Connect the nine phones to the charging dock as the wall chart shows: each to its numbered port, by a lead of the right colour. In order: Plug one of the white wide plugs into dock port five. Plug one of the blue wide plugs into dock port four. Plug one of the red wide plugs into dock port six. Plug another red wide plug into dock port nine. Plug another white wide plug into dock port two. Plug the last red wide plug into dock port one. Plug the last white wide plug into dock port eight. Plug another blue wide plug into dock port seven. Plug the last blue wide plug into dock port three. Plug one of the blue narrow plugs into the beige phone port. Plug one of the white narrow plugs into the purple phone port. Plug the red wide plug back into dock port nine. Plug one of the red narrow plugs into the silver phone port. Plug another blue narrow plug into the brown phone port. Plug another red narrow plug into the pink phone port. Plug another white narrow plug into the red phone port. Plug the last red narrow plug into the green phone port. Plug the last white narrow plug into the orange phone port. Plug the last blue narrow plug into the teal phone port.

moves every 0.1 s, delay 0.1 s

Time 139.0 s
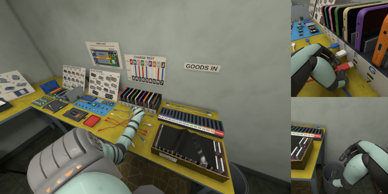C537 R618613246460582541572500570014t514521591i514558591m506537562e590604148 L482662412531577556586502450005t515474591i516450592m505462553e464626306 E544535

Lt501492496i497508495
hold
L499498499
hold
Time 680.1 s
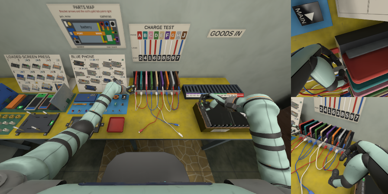C552 R575608323443582501503500600014t514521591i514558592m505537562e613611238 L486640384583504556499400508003t514472591i515452592m506462553e435607289 E500549

L499500500t499501500i500499500
Lt499502500i499498500
L500498498t500502500i499497500
L501498492501500500500t500504500i499496500
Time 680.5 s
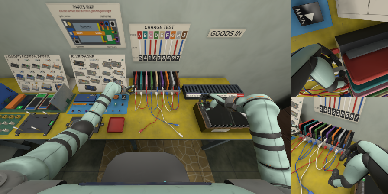C552 R575608323443582501503500600014t514521591i514558592m505537562e613611237 L486640384583504556499400508005t513474591i516451592m506462553e435607289 E500549

L501498487502500500500t501505500i499494499m500501504
L501498485502500500500t501503499m500502506
L501498486502500500500t502500500i500498500m500502506
L501498491m499500505
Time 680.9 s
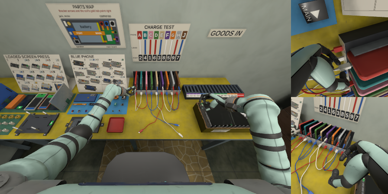C552 R575608323443582501503500600014t514521591i514558592m505537562e613610237 L487640379582503557500400506012t513478590i514445591m506464557e432612283 E500549

L500498496501500500500m499500504
L500498499t500499500
Lm500500502
hold
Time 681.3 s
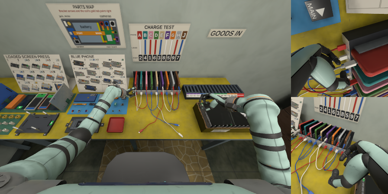C552 R575608323443582501503500600014t514521591i514558592m505537562e613610237 L487640377582503557500400505010t515477591i515445592m505464561e432612282 E500549

hold
Lm500499501
L499499499t500495500i500506500
L498499499
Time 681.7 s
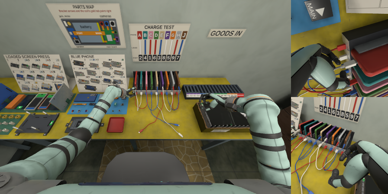C552 R575608323443582501503500600014t514521591i514558592m505537562e613610237 L487640377582502557500400505009t514476591i515446592m505463562e432612282 E500549

L497499499i501506500
L498499499i500504500
hold
Lt500499500i500502499
L500498500t500497500i500501499
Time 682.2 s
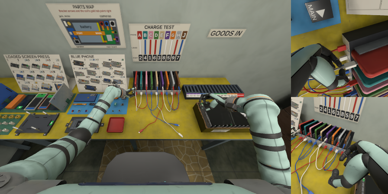C552 R575608323443582501503500600014t514521591i514558592m505537562e613610237 L487640377582502557500400505001t515471591i515452592m505463563e432612282 E500549

L500498501499500500500t500500499i500503498
L500498502t501495497i502507497m500500498
L499498502499500500500t500499499i500501499m500501500
L499497502t501496499i501502499m500500498
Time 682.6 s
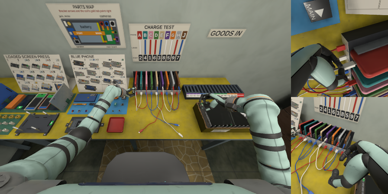C552 R575608323443582501503500600014t514521591i514558592m505537562e613610237 L487640378582503557500400506000t514469589i516455591m505463562e432612283 E500549

L499497504499500500500t501494498i500504498m500500497
L499498505t501494498i501505498m500500497
L499498506t501494497i501506497m500500497
L500498506i501506498m500500497
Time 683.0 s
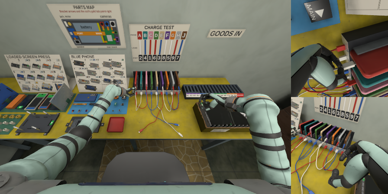C552 R575608323443582501503500600014t514521591i514558592m505537562e613611238 L487640379582504556500400507000t514468589i516454590m505463559e433611285 E500549

Lt502495498i501505498
Lm500500497
hold
L500498506500500500500m500500498
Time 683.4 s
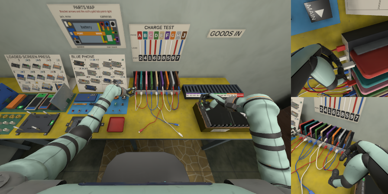C552 R575608323443582502503500600014t514521591i514558592m505537562e613611238 L487640379582504557500400507000t514468589i516454590m505463556e433611285 E500549

hold
Lm500499498
L500497506
L500497507
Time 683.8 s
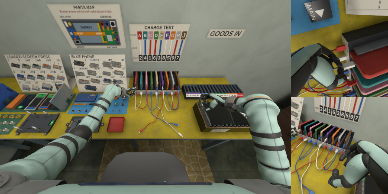C552 R575608323443582502503500600014t514521591i514558592m505537562e613611238 L487640380582504557500400508000t514468589i516454590m505463554e433611285 E500549

L501496509
hold
hold
Lt501494498i500507498
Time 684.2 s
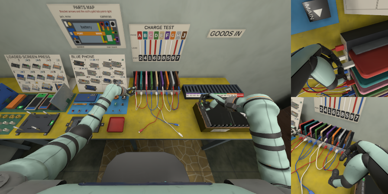C552 R575608323443582502503500600014t514521591i514558592m505537562e613611238 L487639380582504557500400508000t514468589i516454590m505462553e433610286 E500549

hold
hold
Rt500501500i500498500 L500498502
Rt500502499i500497499 L500498500500500500500t502498499i501504499m500500501
Rt501507498i502492497m500500498 L500499500t501505501i500496500m500500502
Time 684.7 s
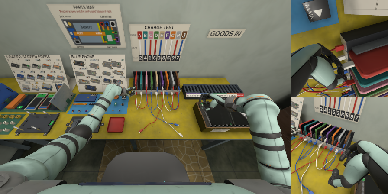C552 R575608323443582501503500600012t514522590i514557592m505537562e613611237 L487639379582504557500400508000t514468590i516454591m505462553e433611285 E500549

Rt500501499i500498499m500500501 L498498498t501510502i499490501m500502506
Rt501506498i501494498m500500499 L490496492t500511501i498488501m500501507
Rt500498501i499503501m500500501 L481494486t500511501m500501507
L477491483500504504500t500505499
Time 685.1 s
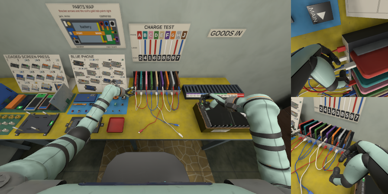C552 R575608323442582501503500600005t515526589i515552590m505536561e612610237 L483639376582505557500400508012t514478591i514443591m505464560e429612281 E500549

Ri499504502m500500501 L478486483501509508500t500501500
L482483486502512511500
L486483489502513512500
L488482490502514513500
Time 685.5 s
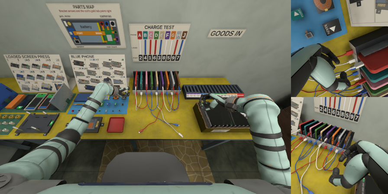C552 R575608323443582501503500600010t515523590i514556592m505536562e613610237 L476634371588515546514401505014t514479591i514442591m505464562e422611280 E500549

R498499499 L489480490503514513500
R488503498500498500500e493505502 L490480489504514512500
R477507497500494500500e488509504 L490480489505514512500
R466511496500491500500e485511507 L489481489505513512500
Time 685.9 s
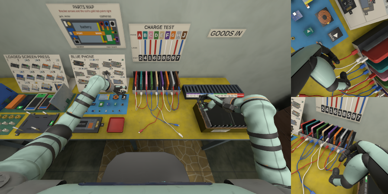C552 R572610322442582500501501600010t515523590i514556592m505536562e611612237 L471626366591530529533406495013t514479591i514442591m505464562e414605283 E500549

R457514495500490500500e482513508 L489482488505513512500
R453516495500489500500e480513509 L488484487506514511500
R453516495501488500500e478513510 L488485486507514511500
R453516494501488500500e476512510 L488486486507513510500
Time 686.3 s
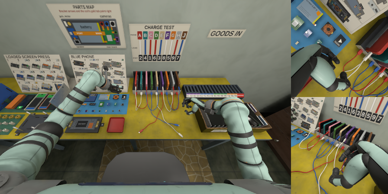C552 R551617320444582490482500598010t515523590i514556592m505536562e601618241 L466619359588547512548416476013t514479591i514442591m505464562e406598284 E500549

R453517494500488500500e475511510 L487488485507513510500
R453518495500488500500e474510511 L487489484508514510500
R453519495500488500500e474510510 L487491484508514510500
R455522495500488501500e474509508 L487492484509513509500
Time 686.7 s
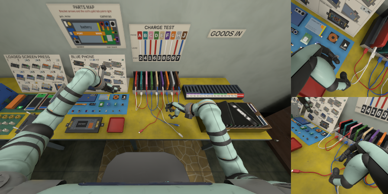C552 R530626318447582479464500593010t515523590i514556592m505536562e590623246 L460615352581559502554428456013t514479591i514442591m505464562e400595281 E500549

R459526495500488501500e474507505 L486493483510513508500
R464532495500489500500 L486494483510513508500
R468535496500489500500 L487494483510513508500
R473535495501489500500 L487494482510514507500
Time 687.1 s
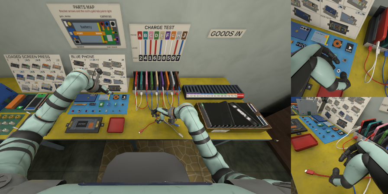C552 R515638316450582471450501587010t515523590i514556592m505536562e582625247 L454614346573568497552441438013t514479591i514442591m505464562e395595275 E500549

R479531494501491500500e491502504 L487494482511514506500
R485525493500494500500e500500505 L487495483511513506500
R489519493500496500500e501499503 L487495483511513506500
R495510495 L487494482512513505500
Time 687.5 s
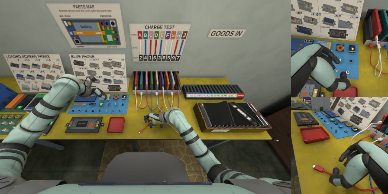C552 R506652313454582465439500579010t515523590i514556592m505536562e578626249 L447612338564576495541460418013t514479591i514442591m505464562e389596263 E500549

L487495482512513504500e495508470
L487495482512513504500e496509469
L487495482513513503500e497508468
L486495483513513502500e498507467
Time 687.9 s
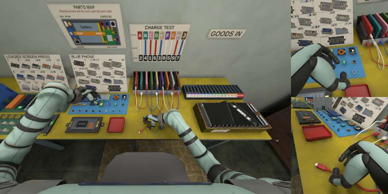C552 R505653313455582465439500579010t515523590i514556592m505536562e578626249 L442611331560580497527477407013t514479591i514442591m505464562e387599253 E500549

L486496482512514502500e500507468
L488496482512514502500e503507468
L489496484512512501500
L493497490507507500500
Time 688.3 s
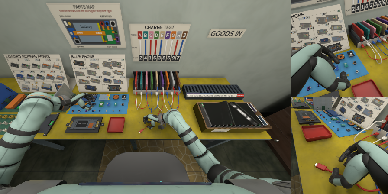C552 R505653313455582465439500579010t515523590i514556592m505536562e578626249 L435609324557582501508496400013t514479591i514442591m505464562e387602238 E500549

hold
hold
hold
L501498499
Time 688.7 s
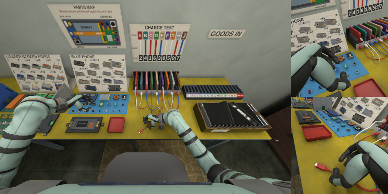C552 R505654313455582465439500579010t515523590i514556592m505536562e578626249 L434609323558582502504500400013t514479591i514442591m505464562e388603234 E500549

hold
R502499500 L502497498
hold
R502498499 L502498499
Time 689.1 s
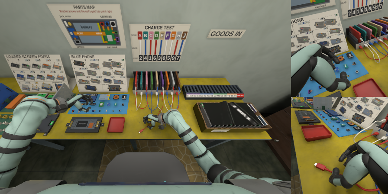C552 R506654314455582465439500579010t515523590i514556592m505536562e578626249 L434609323558582502504500400013t514479591i514442591m505464562e387602234 E500549

hold
hold
R493505493
R485511487500501500500e495503492
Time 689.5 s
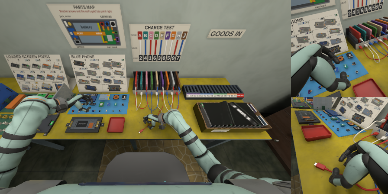C552 R505655312455582465439500579010t515523590i514556592m505536562e578626248 L434609323558582502504500400013t514479591i514442591m505464562e387602234 E500549

R483514486e498502493
R486515487500501500500e497502493
R492513491e498501495
R497510496e502500499
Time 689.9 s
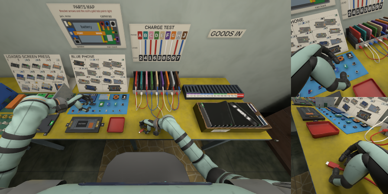C552 R499661308454582465440500580010t515523590i514556592m505536562e577627246 L434609323558582502504500400013t514479591i514442591m505464562e387602234 E500549

R500505499e503499501
R501501499e501499500
Re500500499
R501501499500501500500
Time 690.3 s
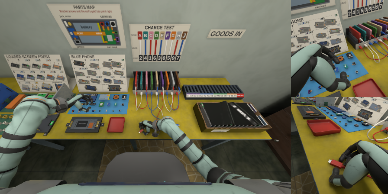C552 R498663308454582466440500580010t515523590i515555591m505536562e577627246 L434609323558582502504500400013t514479591i514442591m505464562e387602234 E500549

hold
R501501499500500500500
hold
Rt499502501i500498501
Rt500505501i501496501
hold
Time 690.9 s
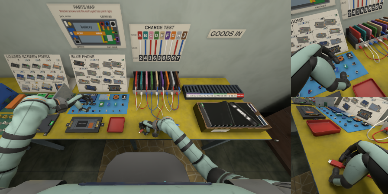C552 R498662308454582466441500581008t515524590i515554592m505536562e577627246 L434609323558582502504500400013t514479591i514442591m505464562e387602234 E500549

Ri500495500
Ri500495500
Ri500495500
Rt499498500i500499500
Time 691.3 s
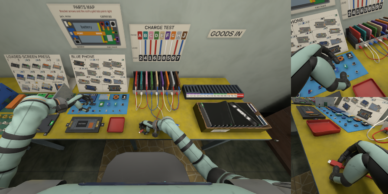C552 R498662308454582466441500581003t516527591i515549592m505536562e577627246 L434609323558582502504500400013t514479591i514442591m505464562e387602234 E500549

Rt499505497i501494497m500500499
Rt500512493i502489493m500500497
Rt501516490i503485490
R501499499t501516491i503486491m500500497
R502496499t501517491i503484491m500500497
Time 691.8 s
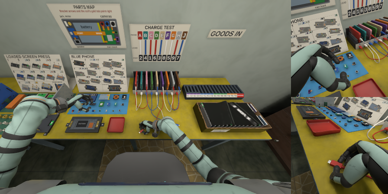C552 R498663308454582466441500581002t516528590i515549591m505536560e577627246 L434609323558582502504500400013t514479591i514442591m505464562e387602234 E500549

R502492500i503484490
R502487501t501513493i503487492m500500497
R504483502t500509495i501491495
R506481503t500507496i501492496m500500497
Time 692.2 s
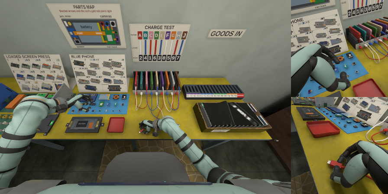C552 R498660308454582466441500581002t515528590i515549592m505537557e578627246 L434609323558582502504500400013t514479591i514442591m505464562e387602234 E500549

R507482503
R505489502m500500498
R502495500
hold
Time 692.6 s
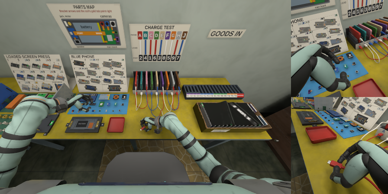C552 R501654309454582466441500581002t515527590i515548592m505537554e580626248 L434609323558582502504500400013t514479591i514442591m505464562e387602234 E500549

Rm500501499
R502499499500501500500
R511496500497505499500
R522493501494509497500
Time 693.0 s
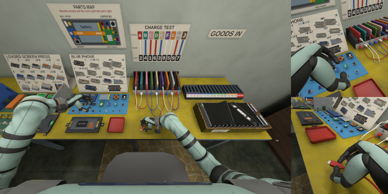C552 R501653309454582466442501582003t515527590i515548592m505537553e580626248 L434609323558582502504500400013t514479591i514442591m505464562e387602234 E500549

R527493501492512496500
R527493501491514496500
R527492502490515496500
R527492501489515496500e507499494
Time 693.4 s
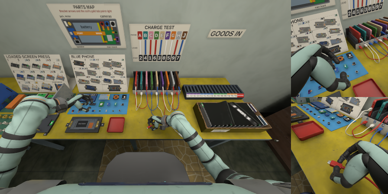C552 R514650310451580465462517591003t515527590i515548592m505537553e586625245 L434609323558582502504500400013t514479591i514442591m505464562e387602234 E500549

R527493501489516497500
R527493502489516498500t501510496i502491495
R528493502489515499500t501509496i502492495
R528493501489515499500t501508497
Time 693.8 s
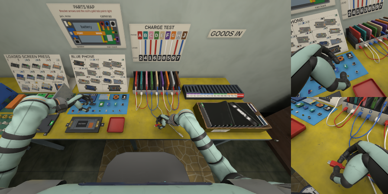C552 R526647311445575464485534593003t515528590i516548592m505537553e590624243 L434609323558582502504500400013t514479591i514442591m505464562e387602234 E500549

R527492501489515499500
R527492503489515500500
R526491506490515501500e510495501
R524490509490515502500
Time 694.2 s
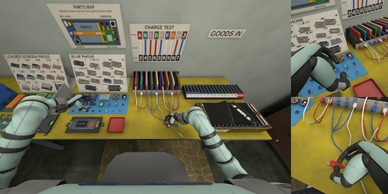C552 R536645313437570465504547588003t515528590i516548592m505538553e595622242 L434609323558582502504500400013t514479591i514442591m505464562e387602234 E500549

R520489513489515503500
R515489518489515503500
R508489521490515504500
R501489523491515504500
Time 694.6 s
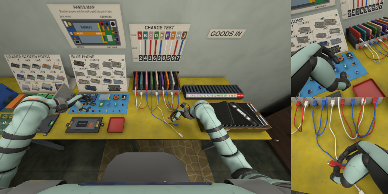C552 R543640321425560471522563575003t515528590i516548592m505538553e599619249 L434609323558582502504500400013t514479591i514442591m505464562e387602234 E500549

R496489523491515505500t501509496i501491495
R493490522491516506500t501511494i501489493e491500520
R492491521491516506500t502513493i502488492e488501518
R491492521492516506500t502515492i501486490
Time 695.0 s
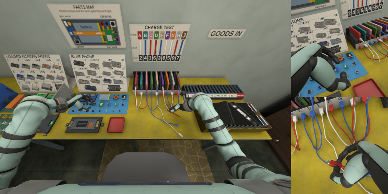C552 R540635331415550482532575558002t515528590i518548592m505538553e596618258 L434609323558582502504500400013t514479591i514442591m505464562e387602234 E500549

R490492522493515507500t502516491i500485489
R490493521493515508500t502517490i503484489
R489494521493516509500
R488495521494516509500
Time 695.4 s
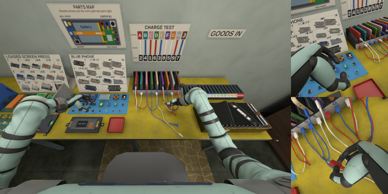C552 R536633341408540496534584543003t516528590i516548591m505537553e592618264 L434609322558582502504500400013t514479591i514442591m505464562e387602234 E500549

R487497520495515509500
R486499520495516509500
R485500519496516510500
R484502518496516510500
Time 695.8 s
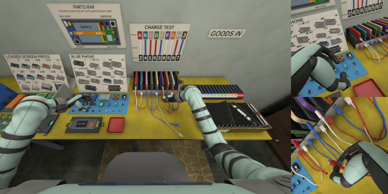C552 R529632352405525518529592526003t516528590i516548591m505537553e583619268 L434609322558582502504500400013t514479591i514442591m505464562e387602234 E500549

R483505518497516510500
R483506517498516510500e486502501
R484507517498516511500e495499503
R485508517499515511500e498498504
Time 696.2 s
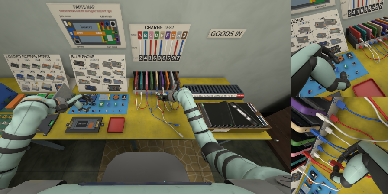C552 R521635361409511539518597516003t516528590i516548591m505538553e577620269 L434609323558582502504500400013t514479591i514442591m505464562e387602234 E500549

R486508518500515511500e497498506
R488508520500516511500t501519489i503483488e495498507
R492507522500514510500e489498508
R495506522501511508500e484498509
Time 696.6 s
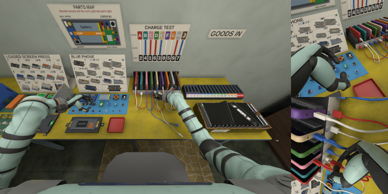C552 R516638370418499557507599513002t516528591i516548592m505538553e575619271 L434609322558582502504500400013t514479591i514442591m505464562e387602234 E500549

R498505519501507504500e488496510
R500503514
R501501508t501515492i503485491
Rt500510495i501489495m500501499
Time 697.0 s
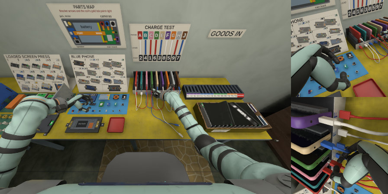C552 R515640378423494563503599513002t516528591i516548592m505538553e571617276 L434609322558582502504500400013t514479591i514442591m505464562e387602234 E500549

Rt500509495i501490495
hold
hold
R501498503501501498500
